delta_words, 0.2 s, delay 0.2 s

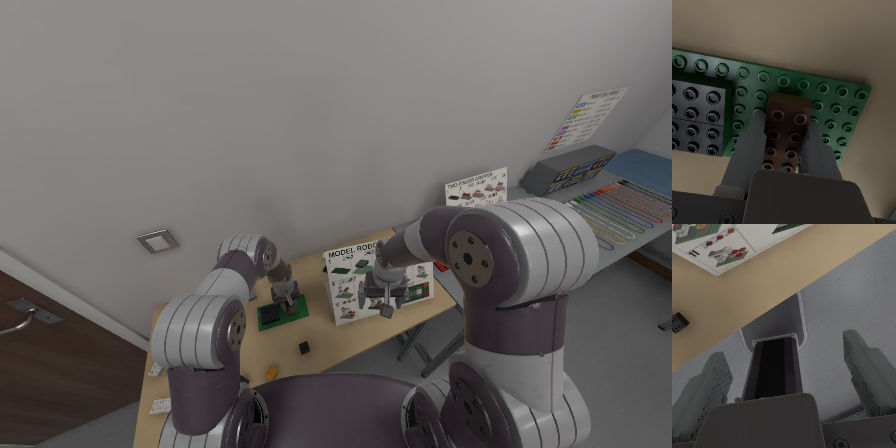R 124 599 303, 0 100 0, 100 0 1, 94. L -181 833 410, 0 100 0, 95 0 32, 31. Base. Camera 867, 0 69 72, 100 0 0

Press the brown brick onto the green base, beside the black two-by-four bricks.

R right 0 L down 7 tipaway 0 close 8 B500500500
